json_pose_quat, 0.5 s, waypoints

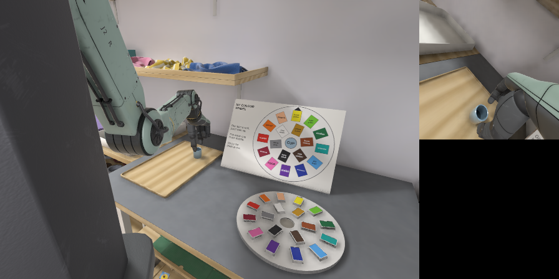R 676 -205 72, -2 -3 -100, 91 -42 0, 32, tips 19 20 149, 19 91 150, 8 52 89, -13 48 79. Base. Camera -204 -163 484, 91 -10 -40, -11 -99 0
{"arm": {"position": [0.676, -0.205, 0.072], "rotation": [0.008, 0.842, 0.539, -0.016], "gripper": 0.032, "thumb": [0.019, 0.020, 0.149], "index": [0.019, 0.091, 0.150], "middle": [0.008, 0.052, 0.089], "ring": [-0.013, 0.048, 0.079]}, "base": [0.000, 0.000, 0.000]}

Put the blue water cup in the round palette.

{"arm": {"position": [0.681, -0.202, 0.069], "rotation": [0.008, 0.842, 0.539, -0.013], "gripper": 0.033, "middle": [0.008, 0.053, 0.090], "ring": [-0.013, 0.049, 0.079]}}
